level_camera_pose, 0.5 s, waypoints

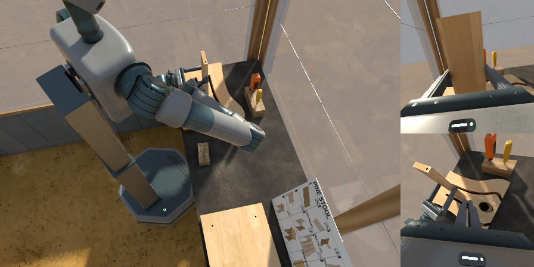R -31 1129 871, 24 77 59, 50 42 -76, 6. L -29 1203 1057, 98 0 19, 19 0 -98, 100. Base. Camera 2099, -4 88 48, 100 5 0
R492782468524577559550542424006 L493801514598500519519500402100 B500500500

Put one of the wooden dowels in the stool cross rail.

R494761491511594532562519424000 L493801514598500519519500402090
